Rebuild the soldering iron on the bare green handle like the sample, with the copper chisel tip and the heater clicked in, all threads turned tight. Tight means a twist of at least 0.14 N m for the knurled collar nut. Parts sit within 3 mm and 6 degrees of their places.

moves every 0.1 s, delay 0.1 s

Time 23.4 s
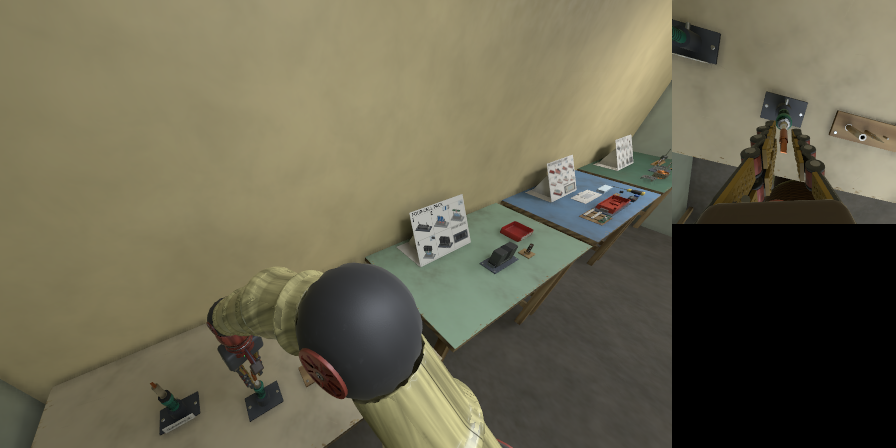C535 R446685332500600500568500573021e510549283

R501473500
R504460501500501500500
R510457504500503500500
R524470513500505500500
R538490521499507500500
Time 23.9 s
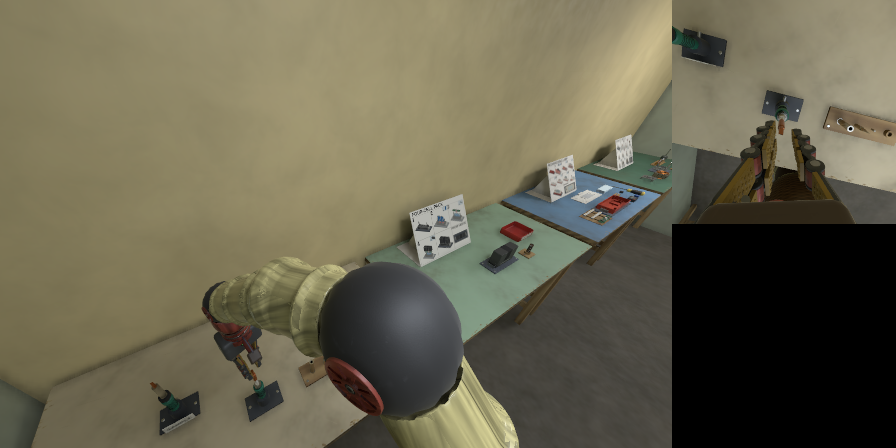C535 R448669334499600500570500571025e519544279

R544511525499508499500
R544524524500509499500
R541533521501508499500
R538536520501508500500
R536539518501508500500
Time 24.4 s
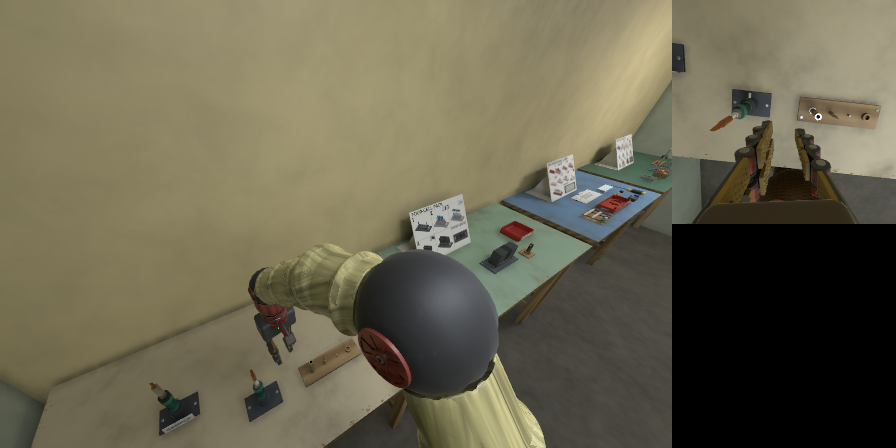C535 R469680346499600499580501560030e522546285

R534541517501508499500
R527540512501507499500
R519537509501506499500
R510529504
R504520500501501500500
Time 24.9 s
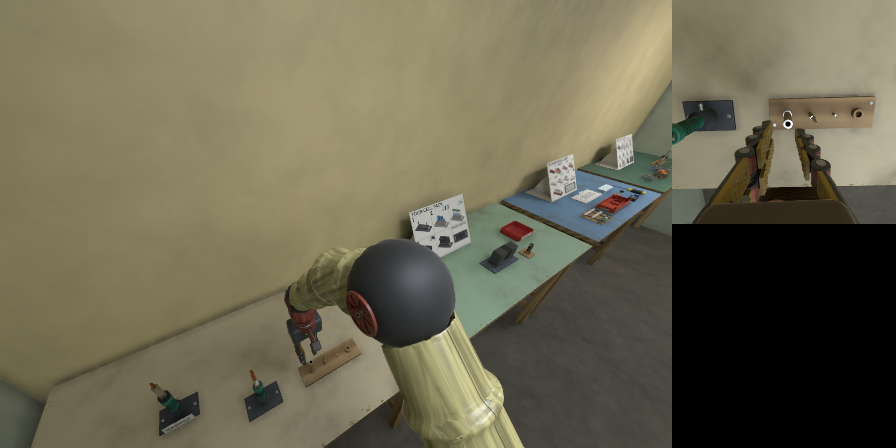C535 R483701353500600499587500549030e520553297

R501509498
hold
hold
hold
R501508500
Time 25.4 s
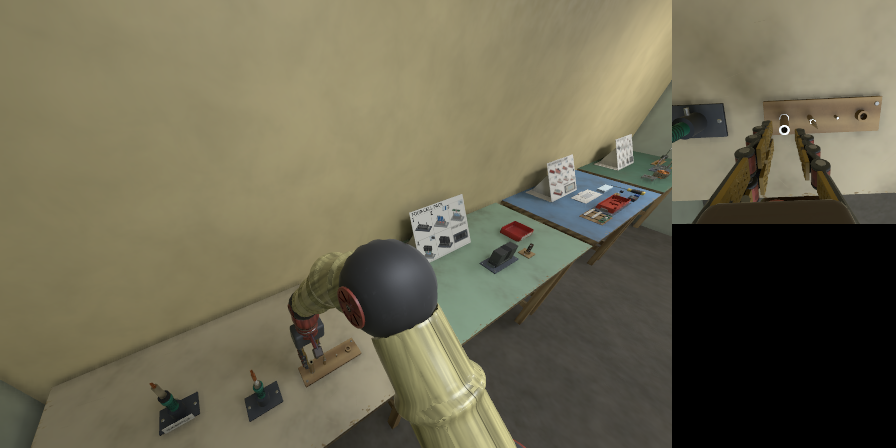C535 R483704353500600500587500549030e519554298

R501518500
R502524499
R502524499
R501519499
R501514499
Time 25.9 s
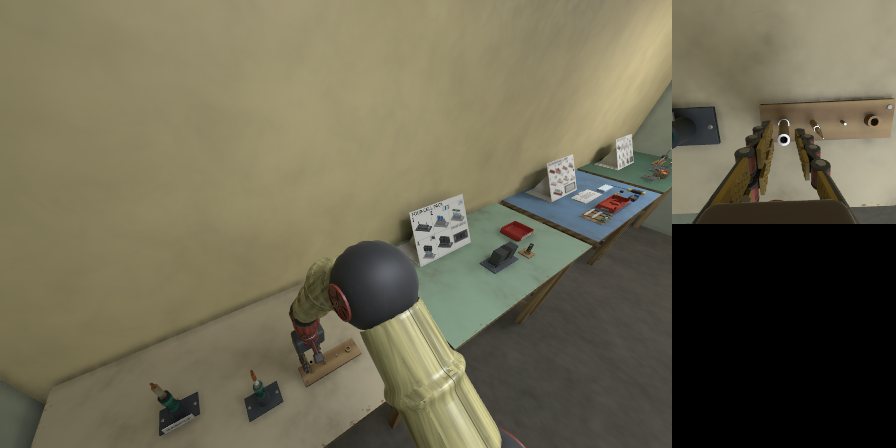C535 R483714353500600499587500549030e516559303

R501506499
hold
hold
R501498499500500500470
hold
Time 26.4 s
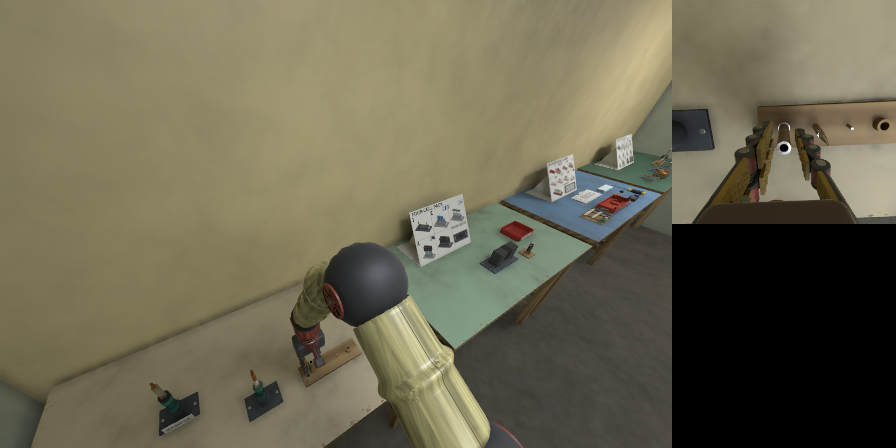C535 R483718353500600500587500549029e514562305

hold
hold
hold
hold
hold
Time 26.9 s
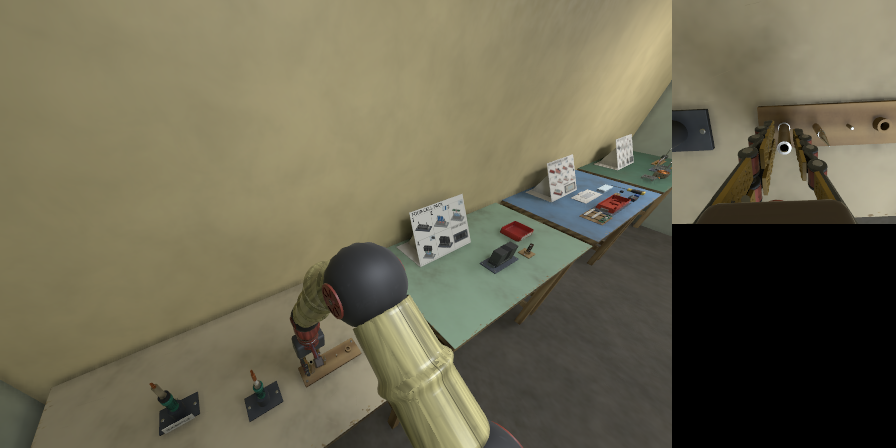C535 R483718353500600500587500549017e514562305

hold
hold
hold
hold
hold
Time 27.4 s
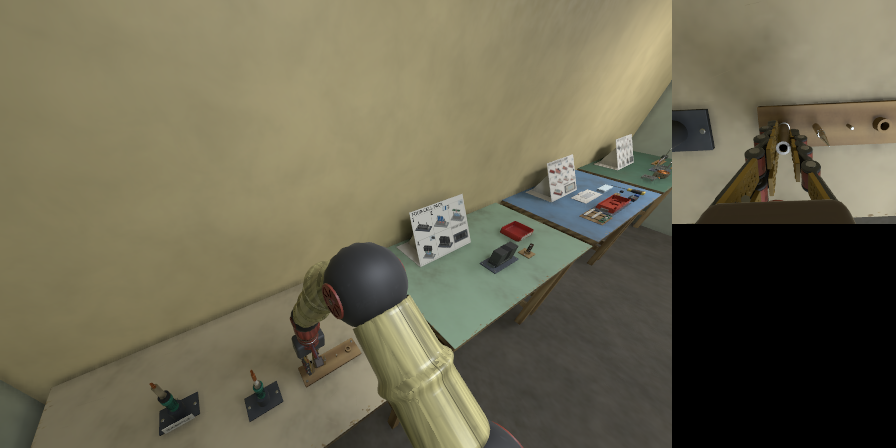C535 R483718353500600500587500549014e514562305

R501486500
R500473499
R495461496
R488455492
R480451488
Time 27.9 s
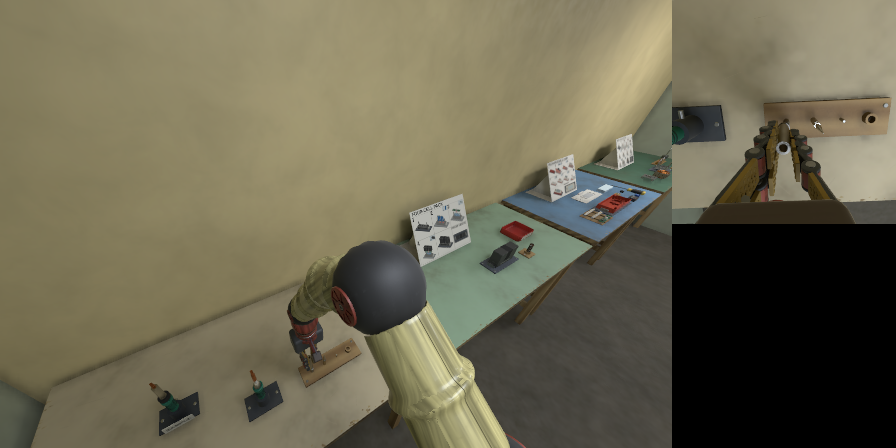C535 R480704352500600500587500549014e518554297

R475451485
R472452483
R471454482
R469455482
R468456481
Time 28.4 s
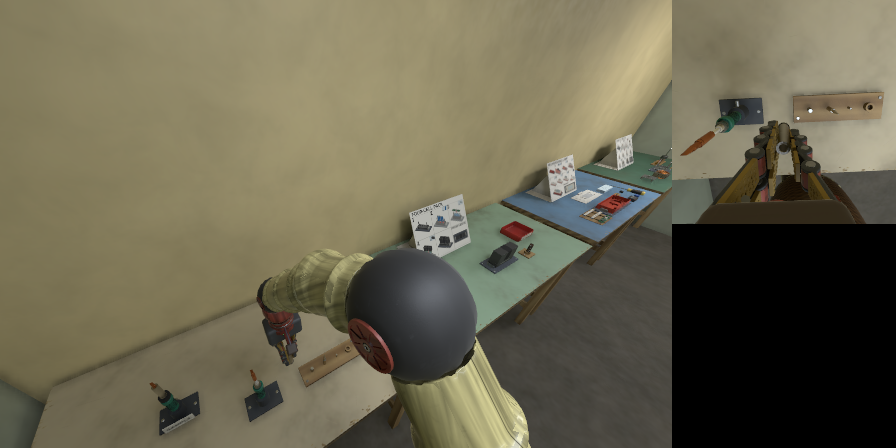C535 R467682345500600500587500549014e521547285

R467457480
R466459479
R467467479
R471478481
R481494488
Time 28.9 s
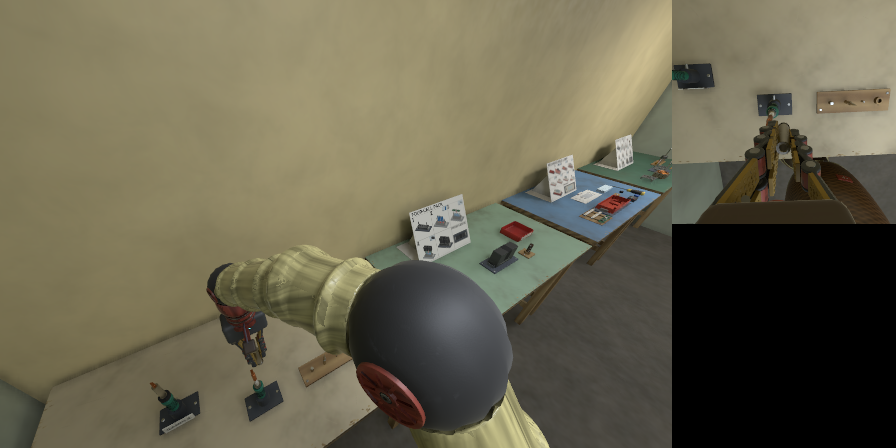C535 R449662334500600500587500549014e521543277

R492506494
R498508498
hold
hold
hold
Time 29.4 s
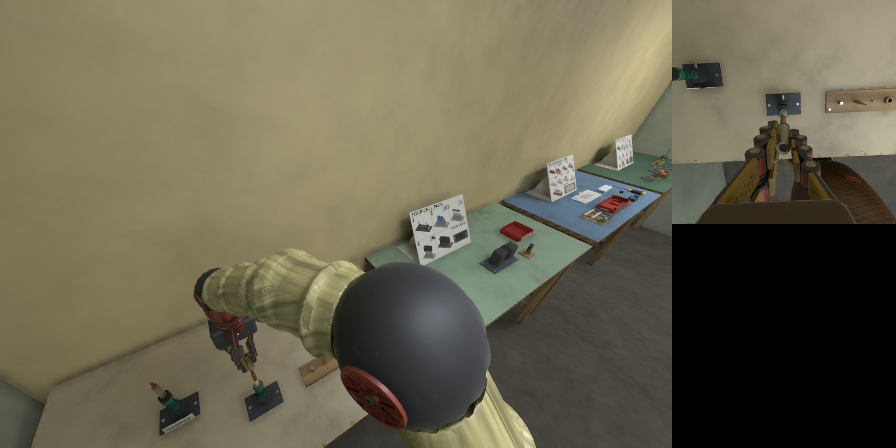C535 R446664332500600499587500549014e518544277

hold
R501508498
R502518498
R502522498
R501520499
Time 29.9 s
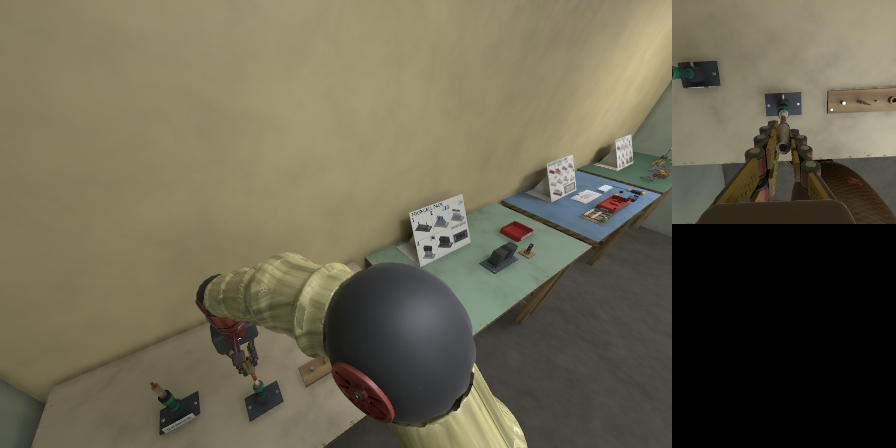C535 R446670332500600499587500549014e516545278

R502521498
R502523499
R502524499
R501523499
R501518499
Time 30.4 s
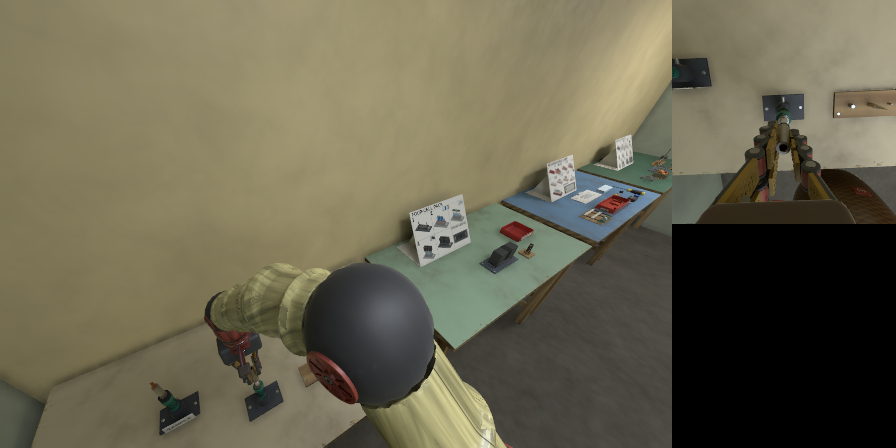C535 R446683332500600499587500549014e512548282

R501512499
R502508499
R502506499
hold
hold
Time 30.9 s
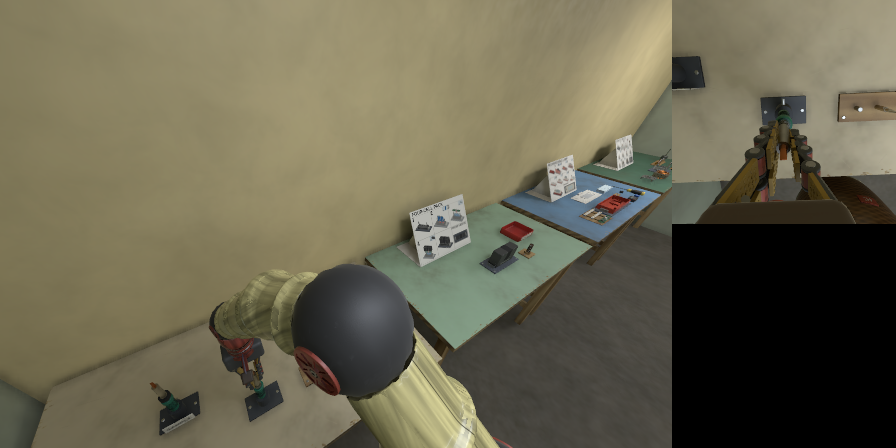C535 R446689332500600500587500549014e509551284

R501499499
hold
R501499499500500500513
hold
hold
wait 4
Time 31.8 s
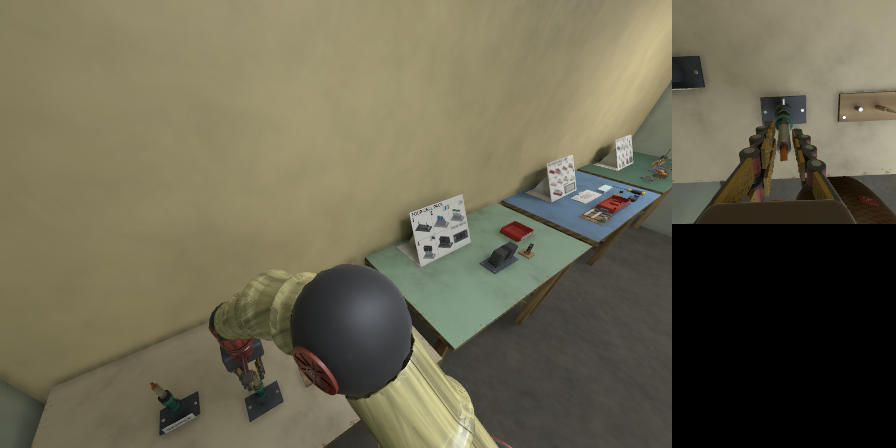C535 R446689332500600500587500549026e508551284

hold
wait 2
R501486499500500500519
R501473499
R501460500
R504456502500499500500
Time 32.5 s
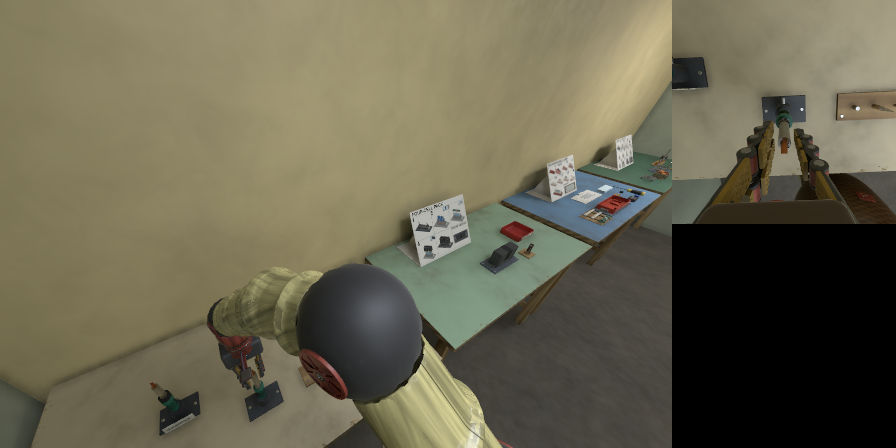C535 R446684332500600500587500549027e511549282

R511459514500496500500
R521470526500492500500
R529485537500487500500
R534497542500483499500
R535505544500481499500
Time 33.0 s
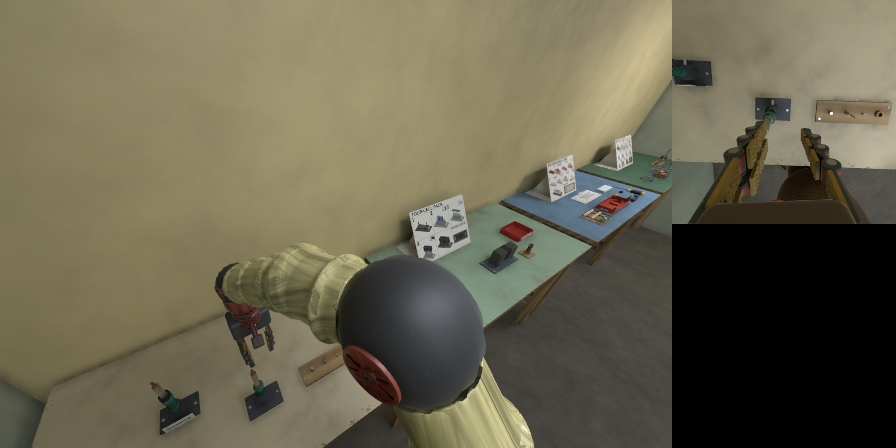C535 R455667344499600499579501562046e520545283

R534508544500481500500
R535510542501481500500
R535511542501481499500
R535512542501481499500
R535514543501481500500
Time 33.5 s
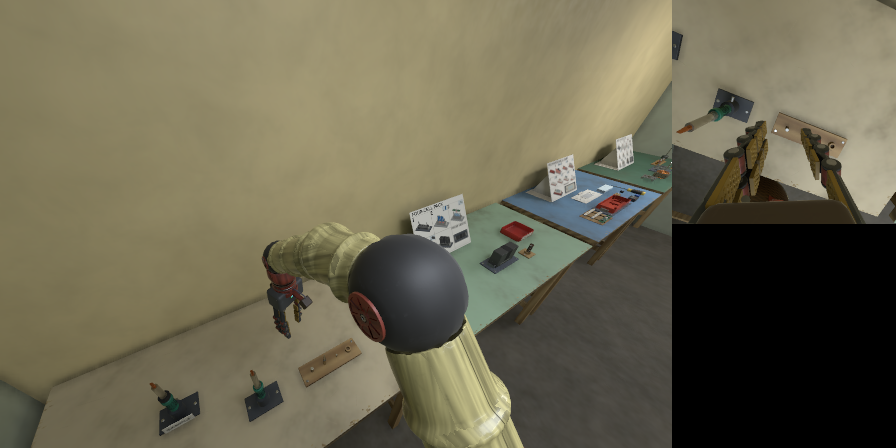C535 R471672365499600499556501583046e521548292

R534515543501481500500
R534516542501481500500
R534517541502481500500
R534517541502481500500
R533517541501481499500
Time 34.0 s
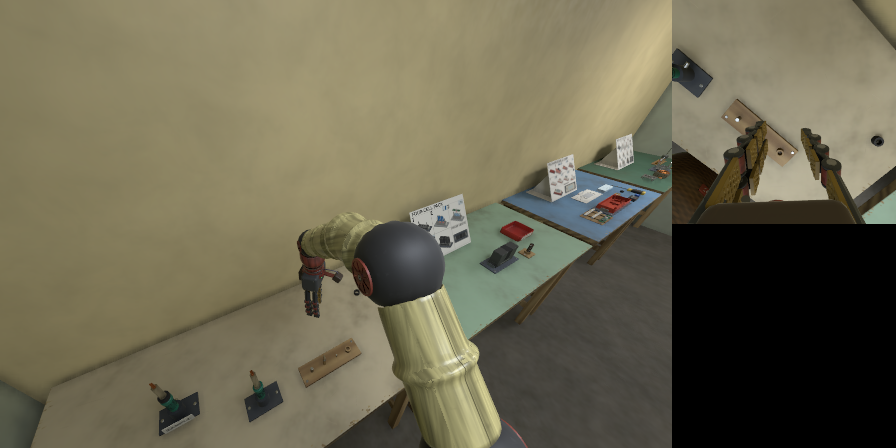C535 R488681387499600498524502597046e524554307

R533518542501482499500
R533520541501482500500
R533521541501481500500
R533521540502481500500
R532522540502481500500
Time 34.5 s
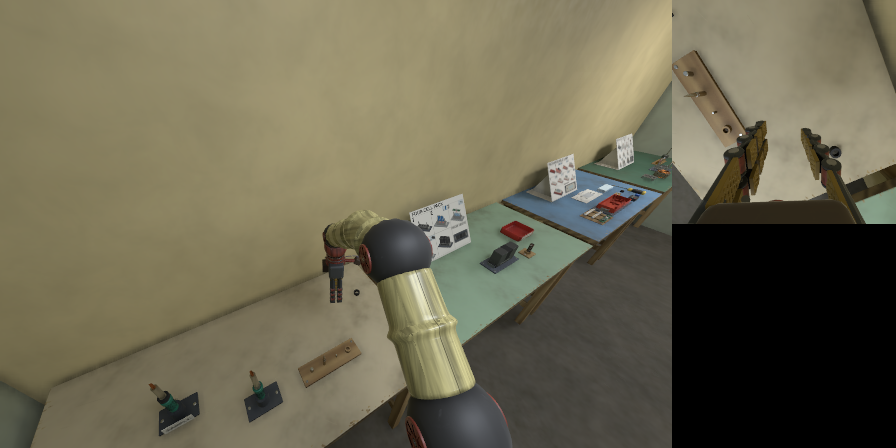C535 R507692411500600498486502599046e529568328

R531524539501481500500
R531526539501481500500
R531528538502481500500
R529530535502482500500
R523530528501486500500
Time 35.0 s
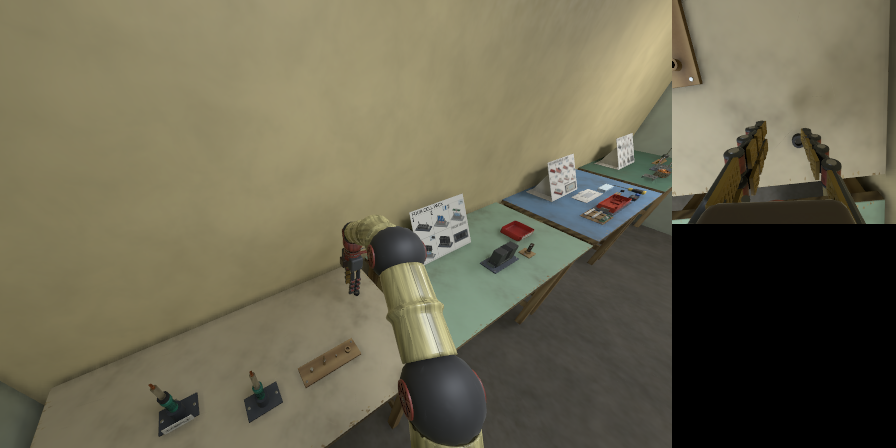C535 R522704430500600498456501590046e534582341

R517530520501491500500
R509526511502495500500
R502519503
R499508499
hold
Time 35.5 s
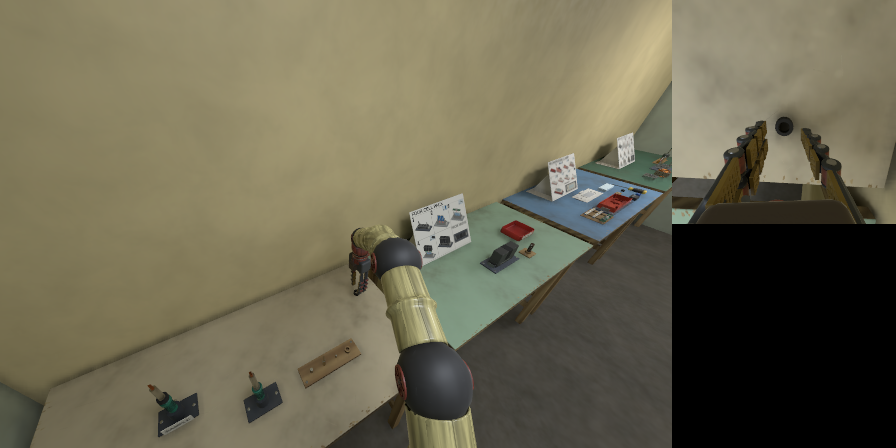C536 R529719439499600499442500582046e538596349

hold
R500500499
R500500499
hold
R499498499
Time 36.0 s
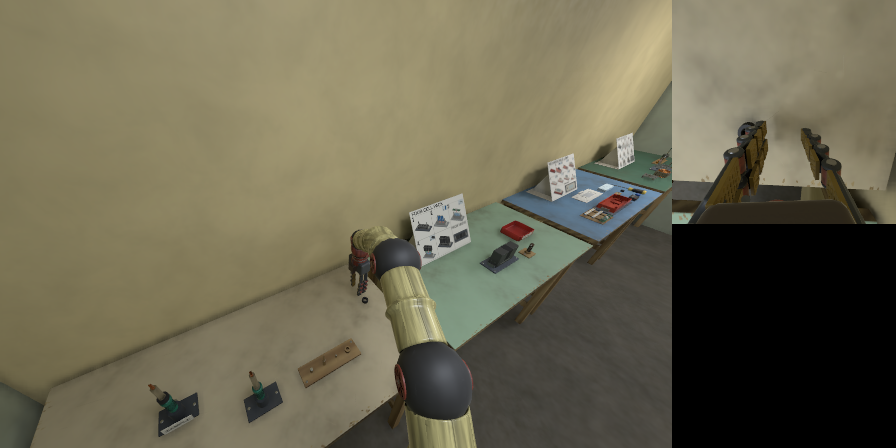C536 R529720440500600500442500582046e537596350

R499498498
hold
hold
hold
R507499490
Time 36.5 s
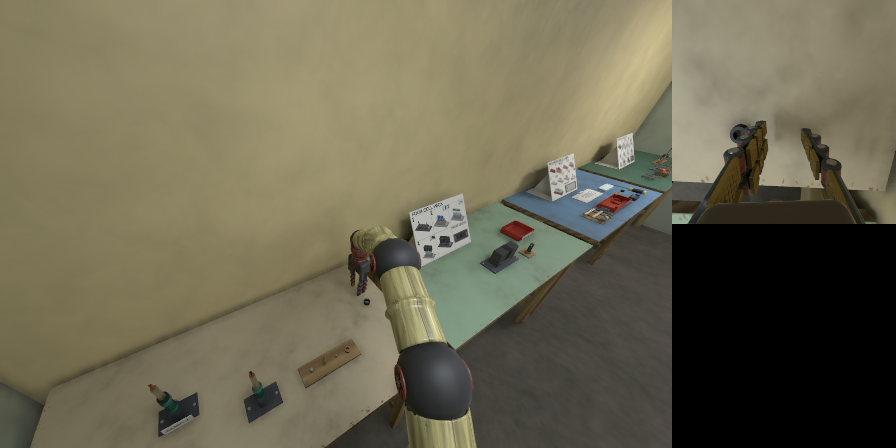C536 R529720439500600500442500582046e537596350

R515499480
R521499473
R521498472
R518499477
R512499485
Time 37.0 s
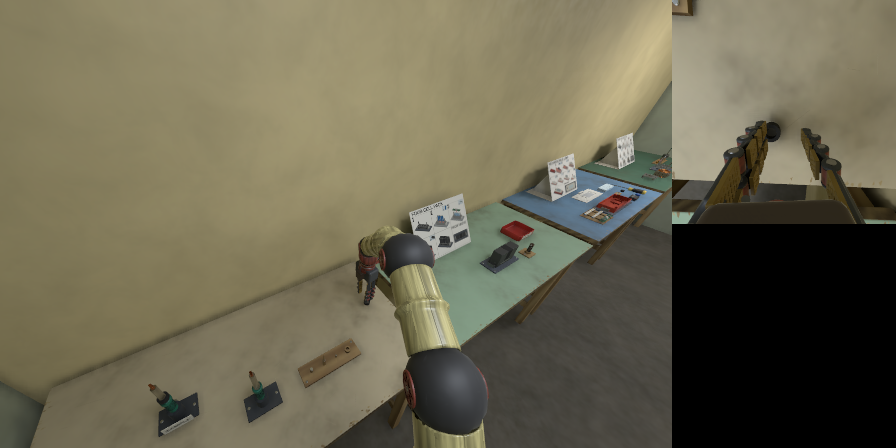C535 R537720429499600500443499582046e541589345

R506499492
hold
hold
R500506499
R500514499
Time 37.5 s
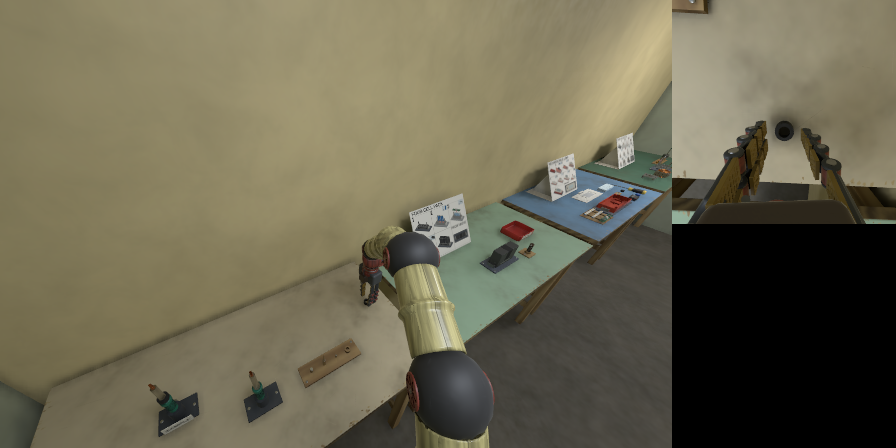C535 R539722426500600500442500582046e543587344

R500516499
R500511499
R500506498
hold
hold
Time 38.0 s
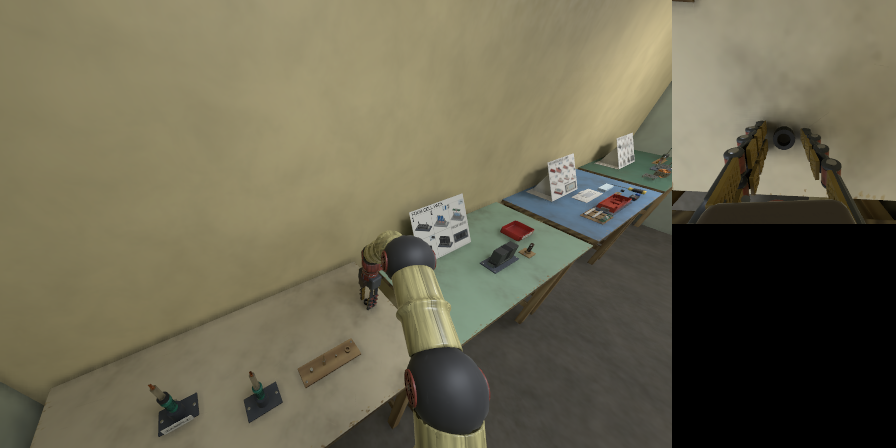C535 R539727426500600500442500582046e543591345

R500499499500500500460
R500499499500500500460
R500499499500500500460
hold
hold
R500499499499500499460
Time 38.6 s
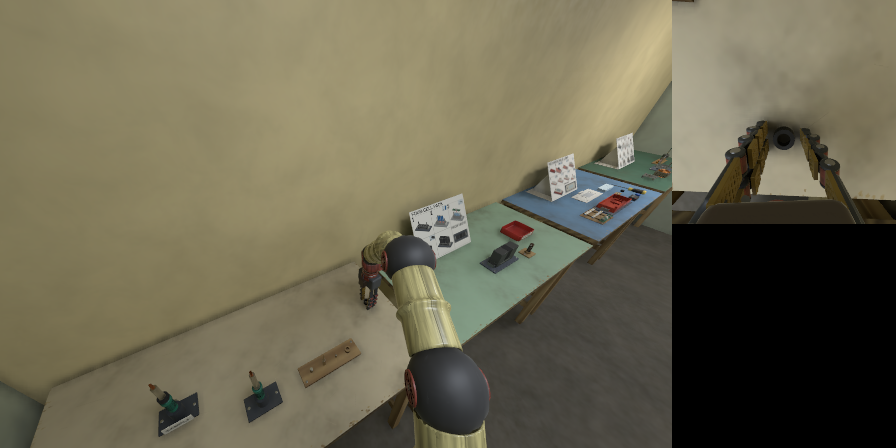C535 R539727426500600500442500582041e542591346

R501499498499500499463
R501499499500500500500
hold
hold
R500499499
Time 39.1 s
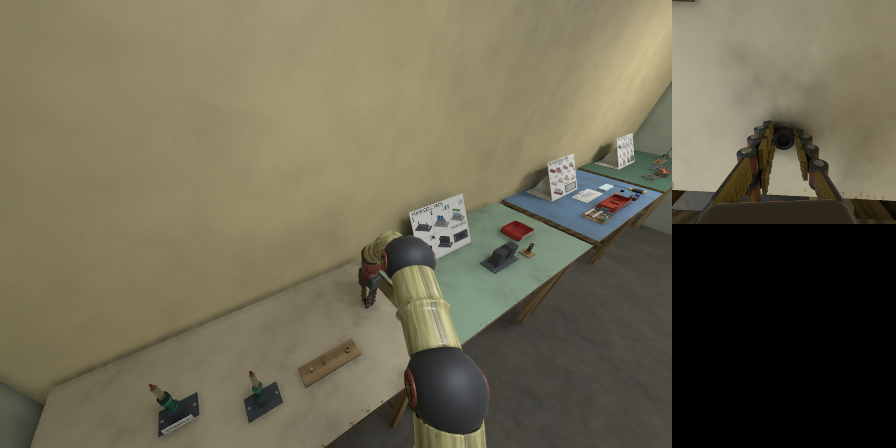C535 R539727426500600500443500582026e542591346

hold
hold
R498488497
R495476494500498500500
R487465487500493500500
R479462477500488500500
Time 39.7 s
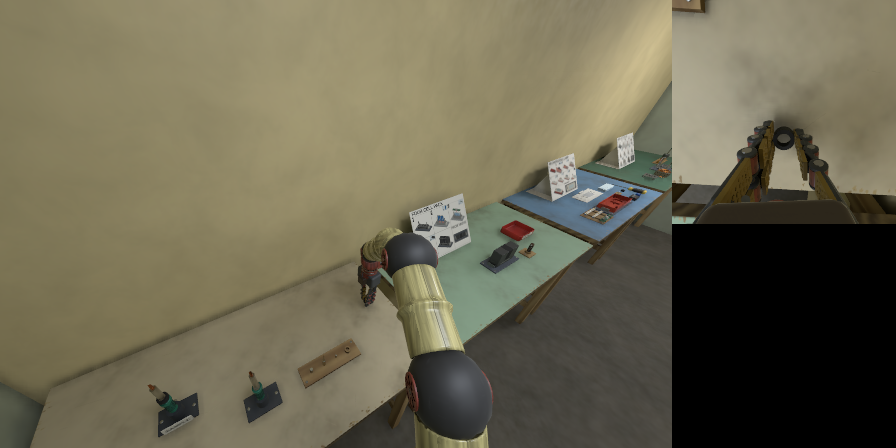C536 R538721424500600500441500580026e542587343

R472463471500484500500
R469466468499482500500
R468469467499482500500
R468471467499482500500
R467472466498482501500
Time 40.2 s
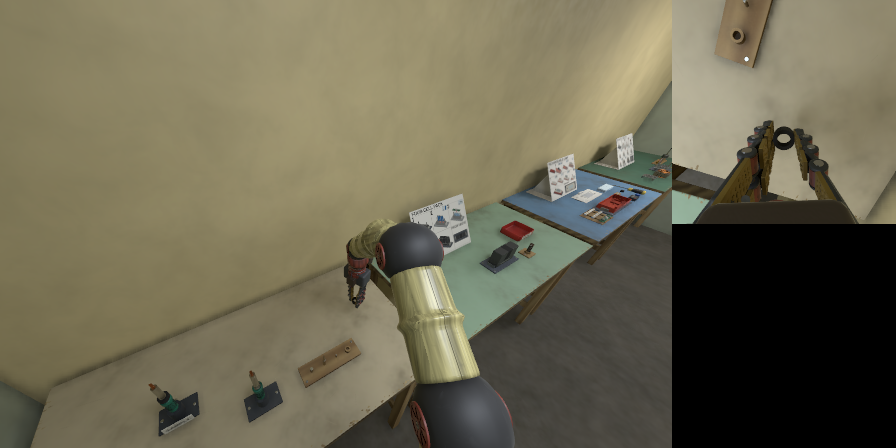C535 R522704409501600501419500559026e536570329

R467473465498481501500
R467474465499481500500
R466475465499482500500
R465475464499482501500
R466476464499482501500
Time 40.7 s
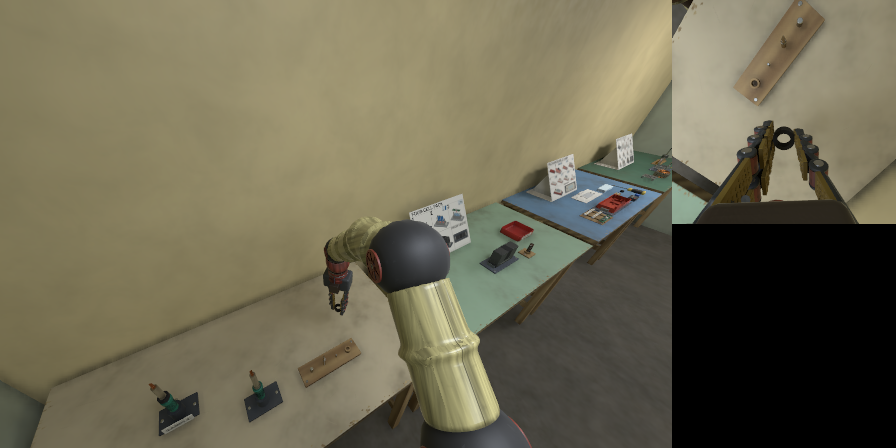C535 R504691391501600500404501529026e529558313

R466476464499481501500
R466477464499481501500
R465477464499482500500
R465478464499482500500
R465479464499482501500
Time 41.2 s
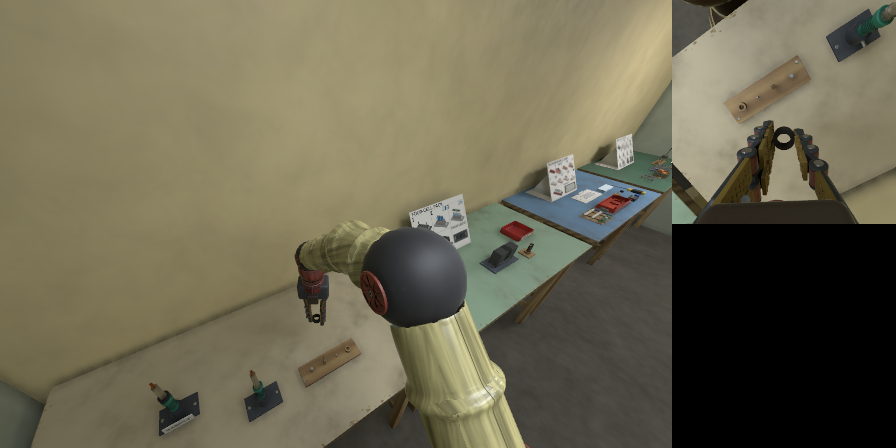C535 R484678371501600501400501492026e525549295

R465480463499482501500
R465481463499481501500
R465482462499481501500
R464483462499482501500
R463484462499482500500
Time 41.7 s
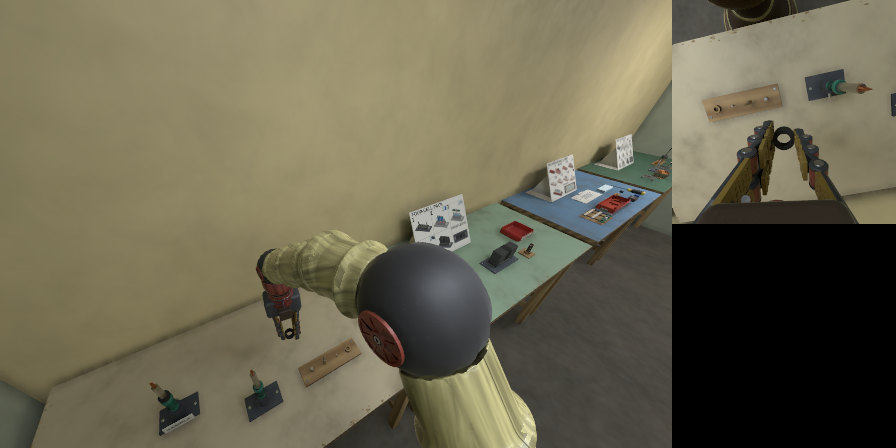C535 R467670353500600501407501463026e523545285

R463487462499482500500
R464491463499482501500
R468497466499486501500
R474504472499490501500
R484510483499494501500
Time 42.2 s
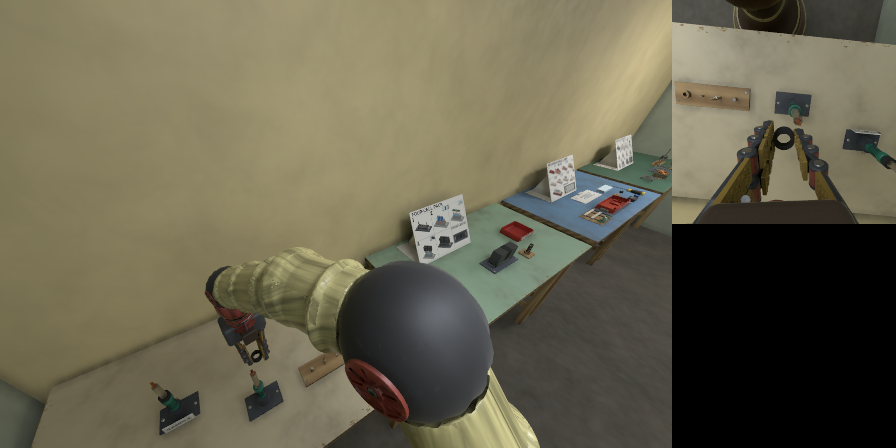C535 R448666335501600500422501437026e519544278

R494512493
R500508498
hold
R501498499
hold
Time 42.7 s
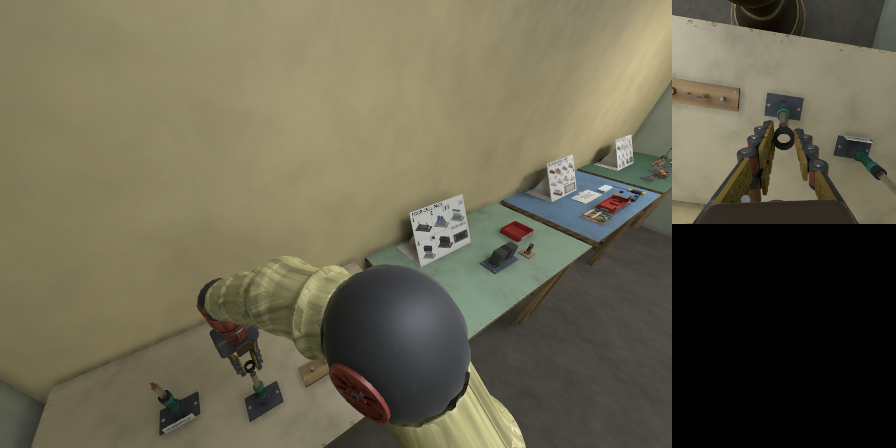C535 R445671331500600500424500435026e516545278

R501500499
R501506500
R501513500
R501517500
R502517499
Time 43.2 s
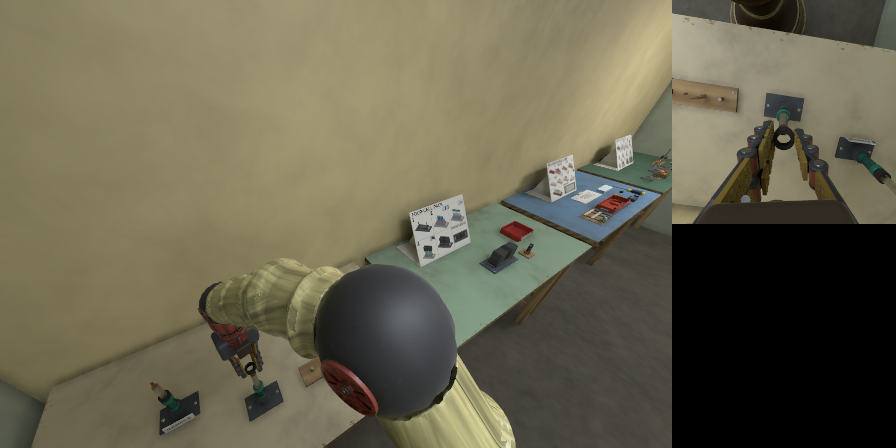C535 R445676332500600499424500435026e514547280

R502514498
R502509499
R501504499
hold
hold
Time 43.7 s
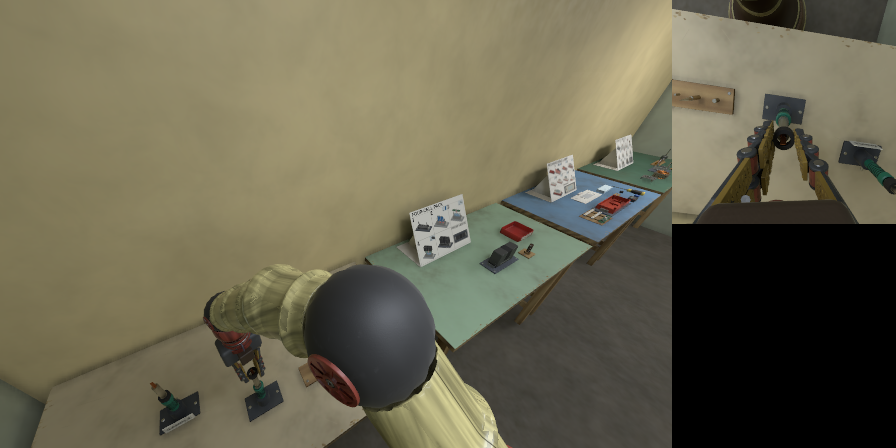C535 R445681332500600500424500435026e512548282

hold
hold
R502498499
R503498499
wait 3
R501499500
R501500500
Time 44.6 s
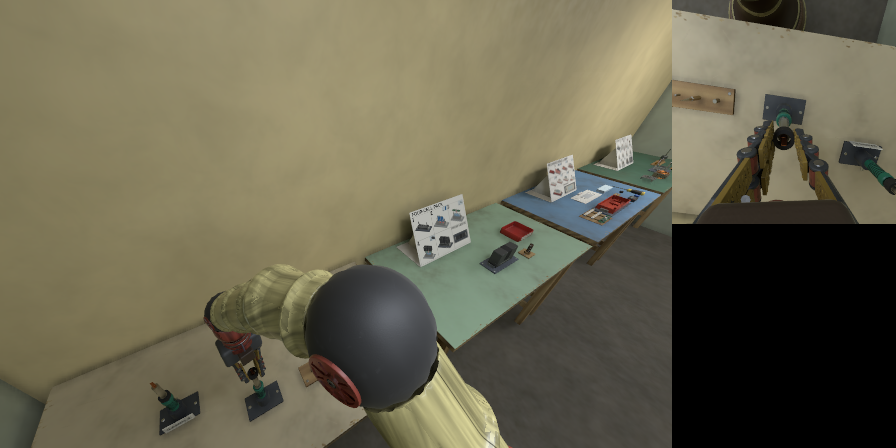C535 R446681332500600500424500435026e512548282

hold
hold
R502501499
R502504499
hold
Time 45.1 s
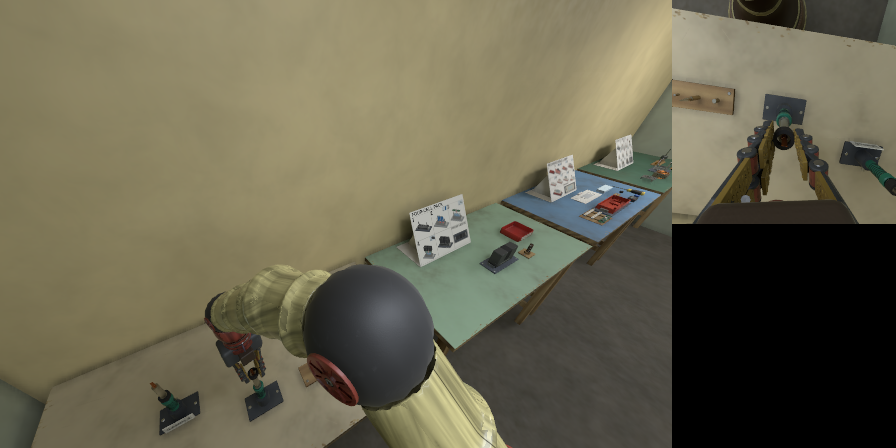C535 R446682332500600500424500435026e512549282

hold
R501501500
hold
hold
hold
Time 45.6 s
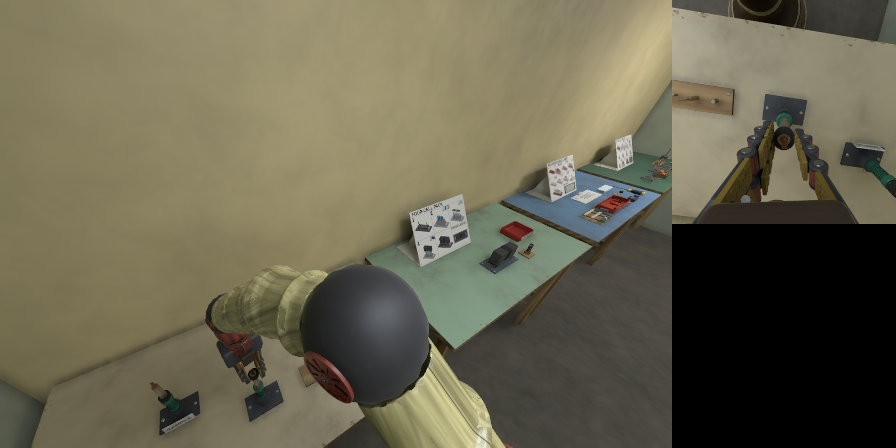C535 R446683332500600500424500435026e511549282

hold
hold
R501497499
hold
R501498499
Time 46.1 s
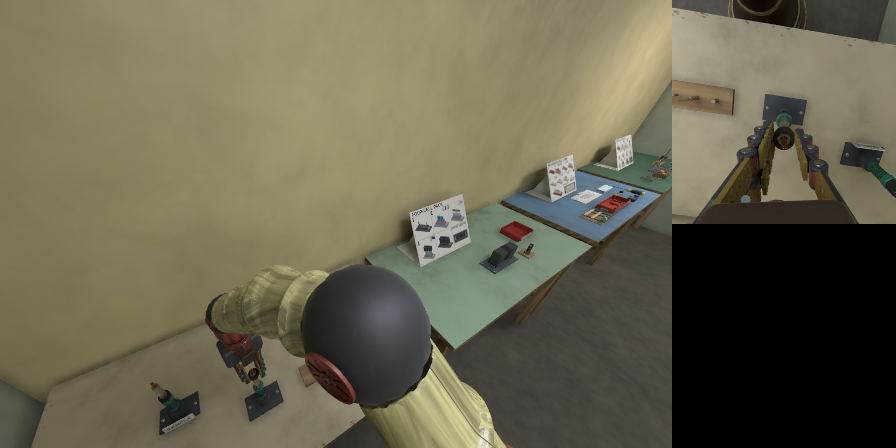C535 R446683332500600500424500435026e511549282

hold
R502504499
R502514499
R501522499
R501524500
R501520500
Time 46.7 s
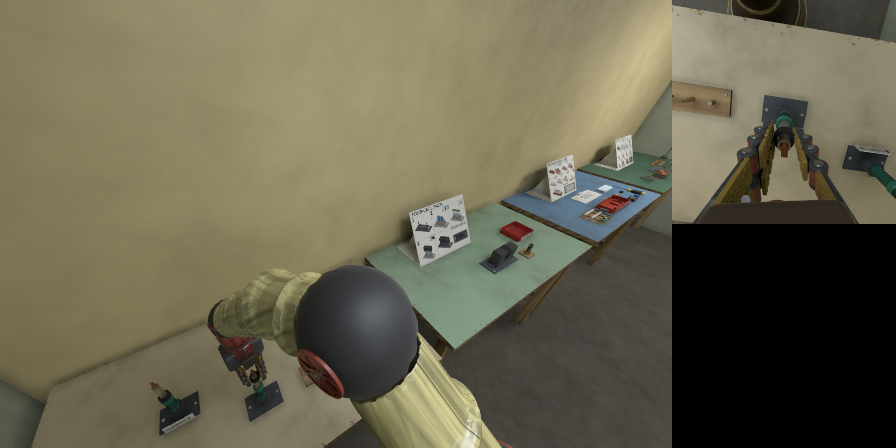C535 R446688332500600499424500435026e508551284

R502514499
R502507498
hold
R501499499
hold
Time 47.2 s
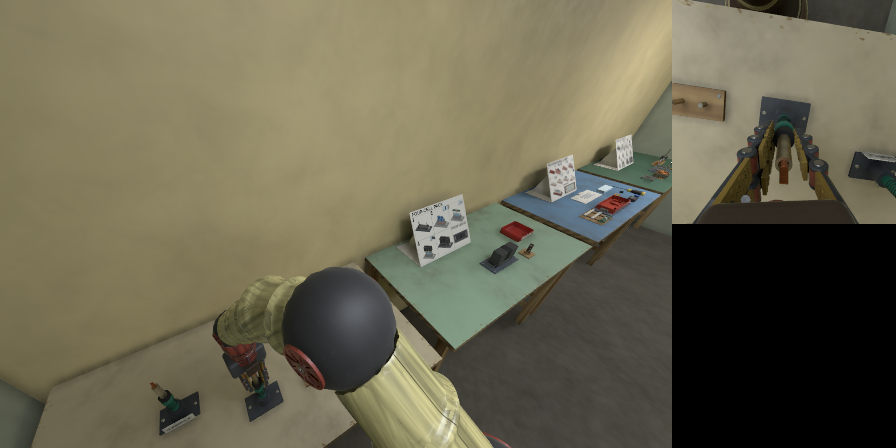C535 R446696332500600500424500435026e506554286

hold
hold
hold
R501498500
R501499500
hold
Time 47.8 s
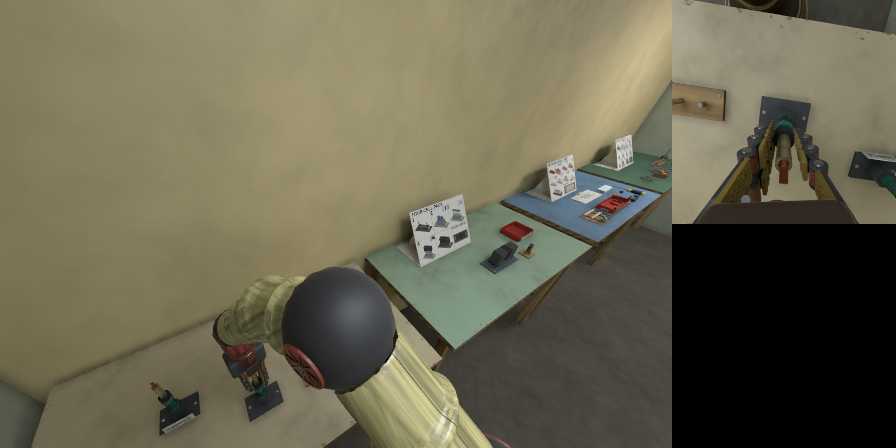C535 R446696332500600500424500435026e505554287

hold
R501498500500523500500
R500498500500547500500
R500498500501556500500
R501498500501556500500
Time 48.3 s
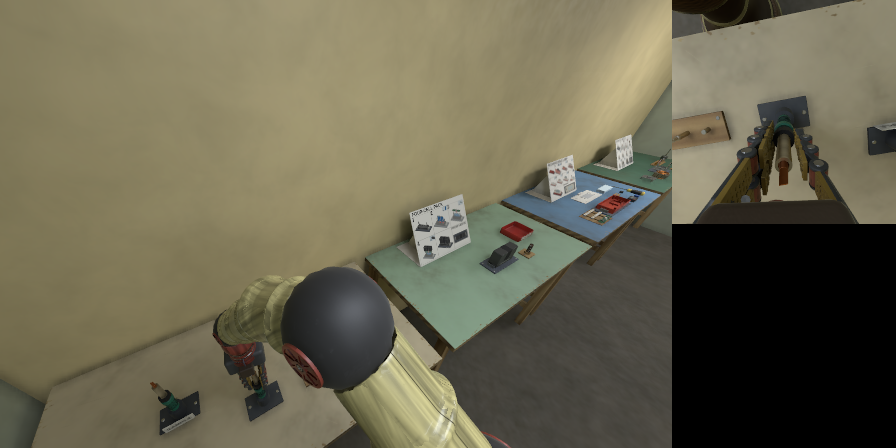C535 R445696332500600499401500483026e505554287

R501498500501557500500
R501498500501557500500
R501498500500557500500
R501498500500556500500
R501498500501556499500
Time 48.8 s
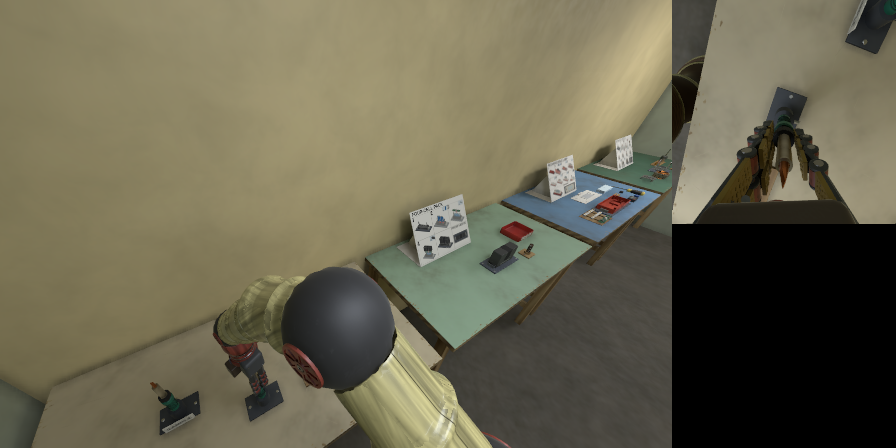C535 R445696332500600499428500570026e505554287

R501498500500557499500
R502498500500557500500
R502498500500556500500
R502498500500556500500
R502498500501557500500
